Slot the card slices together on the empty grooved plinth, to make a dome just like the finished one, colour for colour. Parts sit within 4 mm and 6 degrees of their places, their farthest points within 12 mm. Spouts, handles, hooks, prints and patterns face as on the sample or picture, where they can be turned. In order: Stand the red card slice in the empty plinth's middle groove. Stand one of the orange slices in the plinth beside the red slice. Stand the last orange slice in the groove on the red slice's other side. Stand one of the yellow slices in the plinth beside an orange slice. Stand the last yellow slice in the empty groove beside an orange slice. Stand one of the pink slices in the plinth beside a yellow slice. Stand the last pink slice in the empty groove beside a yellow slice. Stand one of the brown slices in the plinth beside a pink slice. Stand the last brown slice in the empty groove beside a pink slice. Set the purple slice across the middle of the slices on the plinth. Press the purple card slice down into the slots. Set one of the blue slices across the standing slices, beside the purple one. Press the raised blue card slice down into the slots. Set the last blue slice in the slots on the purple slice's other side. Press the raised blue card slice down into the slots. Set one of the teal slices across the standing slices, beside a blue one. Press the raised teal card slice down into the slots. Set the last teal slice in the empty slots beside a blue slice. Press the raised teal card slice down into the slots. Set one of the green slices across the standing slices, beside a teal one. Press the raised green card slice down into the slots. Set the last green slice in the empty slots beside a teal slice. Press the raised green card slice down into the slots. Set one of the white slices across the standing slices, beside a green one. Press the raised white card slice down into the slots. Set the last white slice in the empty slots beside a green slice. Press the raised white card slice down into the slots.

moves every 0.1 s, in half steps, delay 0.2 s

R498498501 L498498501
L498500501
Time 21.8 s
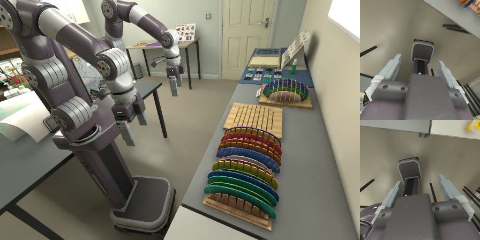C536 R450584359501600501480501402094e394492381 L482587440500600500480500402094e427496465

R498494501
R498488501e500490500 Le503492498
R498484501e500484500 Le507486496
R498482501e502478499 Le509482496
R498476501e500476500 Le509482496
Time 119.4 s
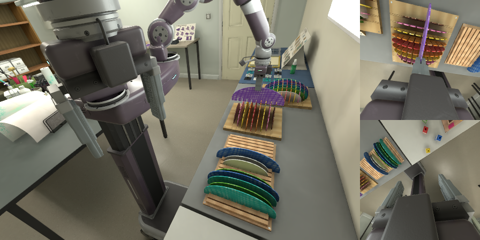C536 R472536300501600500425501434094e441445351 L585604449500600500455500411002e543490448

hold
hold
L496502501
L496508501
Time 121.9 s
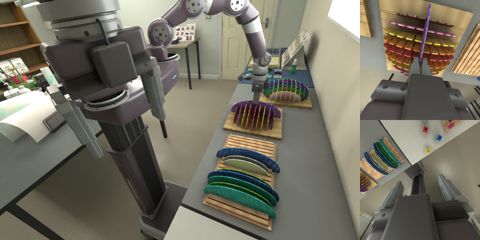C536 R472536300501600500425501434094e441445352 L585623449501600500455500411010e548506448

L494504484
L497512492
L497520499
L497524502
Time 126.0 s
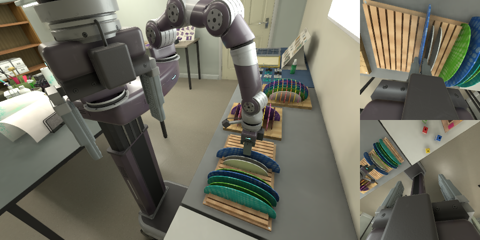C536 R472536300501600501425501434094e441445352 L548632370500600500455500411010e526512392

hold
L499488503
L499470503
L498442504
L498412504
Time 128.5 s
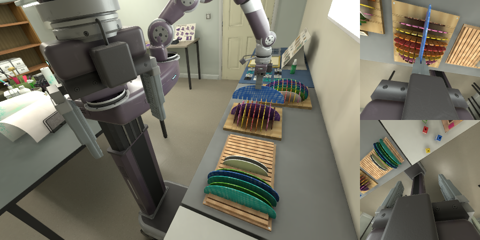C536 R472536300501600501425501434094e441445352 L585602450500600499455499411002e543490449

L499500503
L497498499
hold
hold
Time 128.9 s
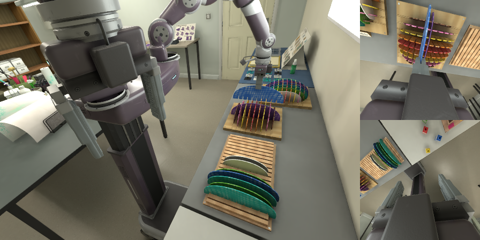C536 R472536300501600500425501434094e441445352 L588605455500600500455500411002e545493451

hold
L497498499
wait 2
L497498499
hold
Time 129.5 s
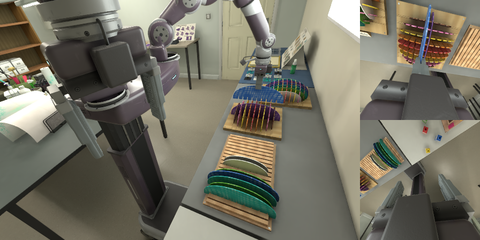C536 R472536300501600500425501434094e441445352 L587605455500600500455500411002e545493451

hold
L497502499
L499508498
L499518498
L498526501
L498542501
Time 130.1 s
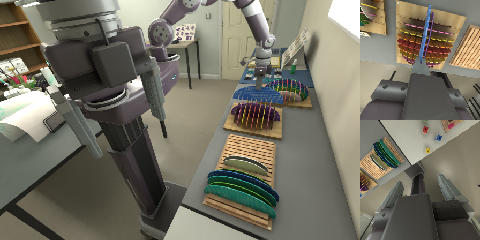C536 R472536300501600500425501434094e441445352 L587605454500600500455500411002e545493451

L497556499
L497562499
L496558501
L496544501
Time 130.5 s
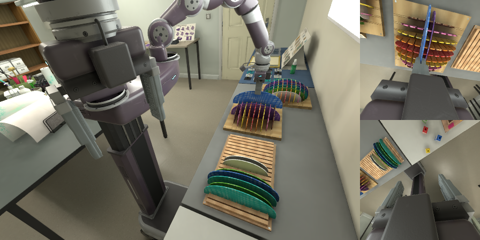C536 R472536300501600500425501434094e441445352 L588614454500600500455500411002e547500451

L496528501
L496514501
hold
hold
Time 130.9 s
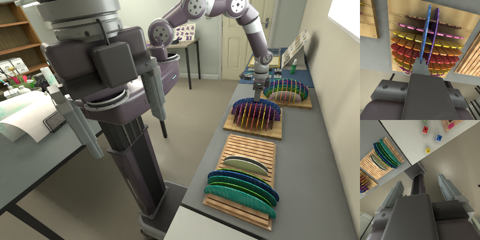C536 R472536300501600500425501434094e441445352 L588623454500600500455500411002e549508451

hold
L497498499500500500510
L497498499500500500508
L500498500
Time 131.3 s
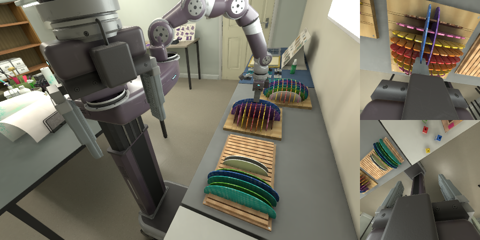C536 R472536300501600500425501434094e441445352 L588624454500600500455500411002e549509452

hold
L498486501
L498468501
L502464506
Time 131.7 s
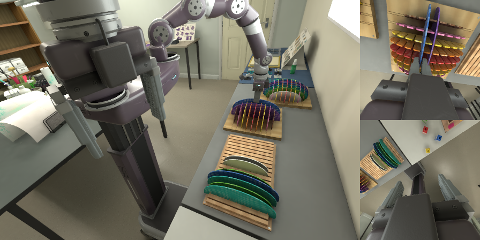C536 R472536300501600500425501434094e441445352 L588624454500600500455500411010e549509451

L504478514
L506496516
L504510509
L501518504
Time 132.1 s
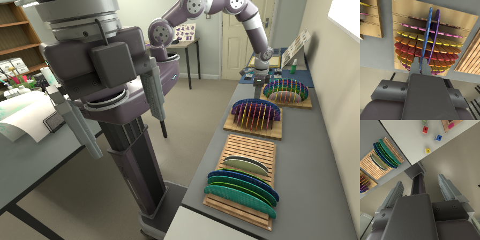C536 R472536300501600500425501434094e441445352 L588619456500600500455500411010e548505452

L498524501
L497528499
L497524499
L498514501
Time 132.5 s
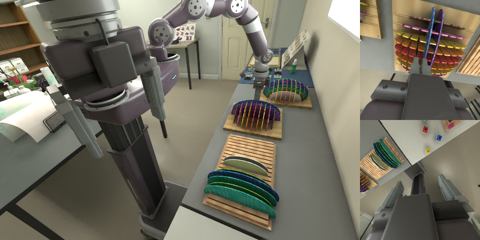C536 R472536300501600500425501434094e441445352 L589622457500600500455500411010e549508453

L498506501
hold
hold
L494488499
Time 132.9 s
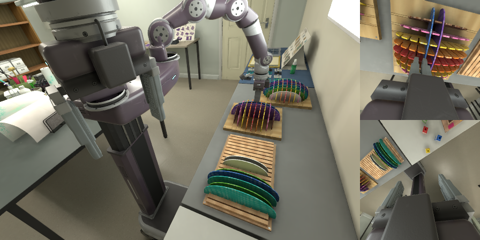C536 R472536300501600500425501434094e441445352 L589625457500600500455500411010e550511453

L493468493
L486442476
L472428451
L460436426
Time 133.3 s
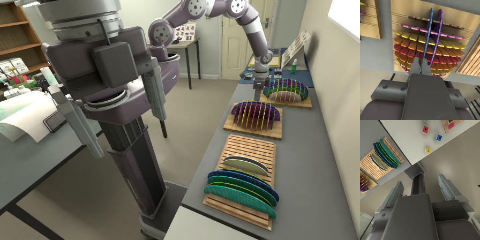C536 R473536300500600500425501434094e441445352 L589623456500600500455500411010e549508453

L454458410
L451478403
L451492403
L450498401
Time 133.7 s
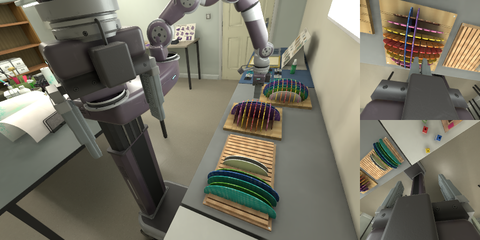C536 R472536300501600500425501434094e441445352 L581610440501600501455501411010e545495444

L450498401
L447498400
L447498400
L449498399
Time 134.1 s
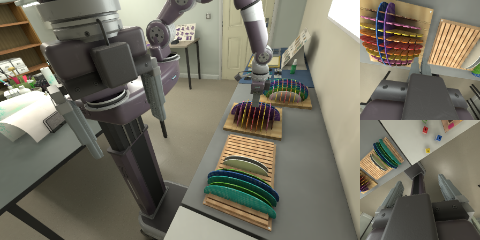C536 R472536300500600500425501434094e441445352 L571610420501600501455501411010e540491429

L451498398
L449500399
L450500401
L449498399
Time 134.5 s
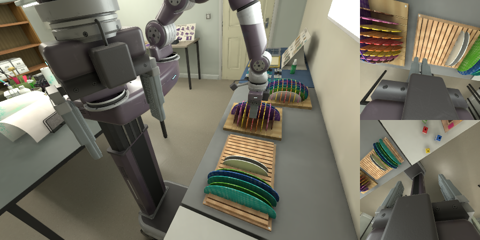C536 R472536300501600500425501434094e441445352 L561610399501600501455501411010e534490415

L450498401
L449498402
L449498402
L449498399
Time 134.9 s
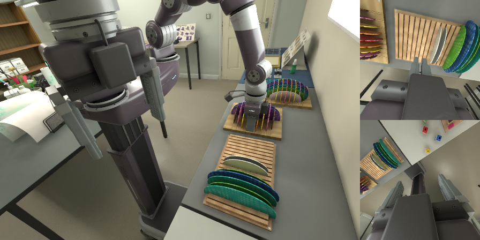C536 R472536300501600500425501434094e441445352 L552610380501600501455501411010e526492401

L450500401
L452504404
L454510410
L462526429
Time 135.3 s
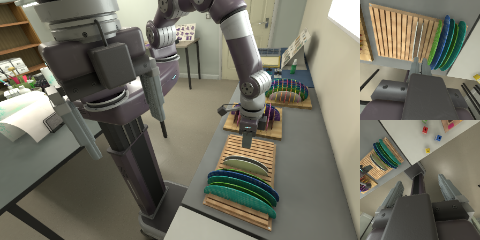C536 R472536300501600500425501434094e441445352 L542610360501600501455501411010e517495390

L472540447
L484548470
L493552490
L497554499
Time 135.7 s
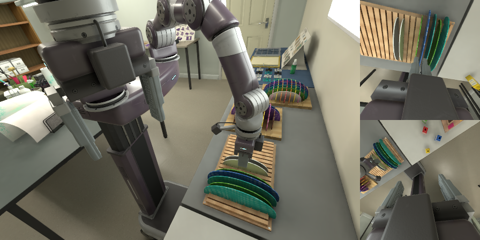C536 R472536300501600501425501434094e441445352 L534616343500600501455501411010e511504382

L498552501
L498544501
L499536503
L499520503
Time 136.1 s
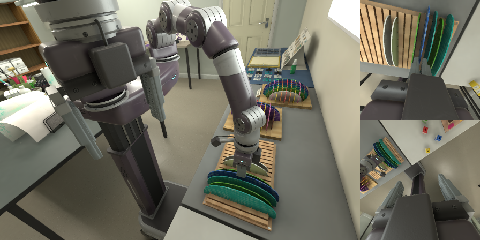C536 R472536300501600501425501434094e441445352 L533628342500600501455501411010e511515380

hold
hold
hold
hold
hold
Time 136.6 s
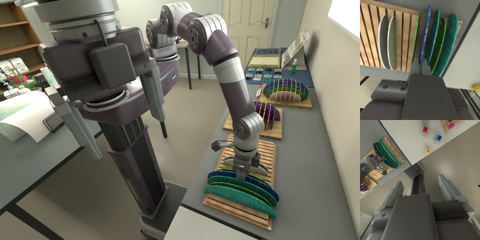C536 R472536300501600501425501434094e441445352 L533632342500600500455501411010e511520379

L501498504
hold
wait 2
L499498503500500500490
hold
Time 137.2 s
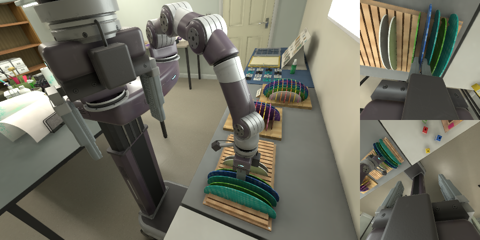C536 R472536300501600501425501434094e441445352 L534632342500600500455500411010e512520380

hold
hold
L499488503
L499472503
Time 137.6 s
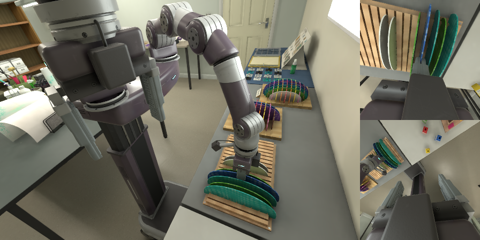C536 R472536300501600501425501434094e441445352 L534631342500600500455500411002e512520380

L499444503
L499414503
L501398509500500500500
L507396524
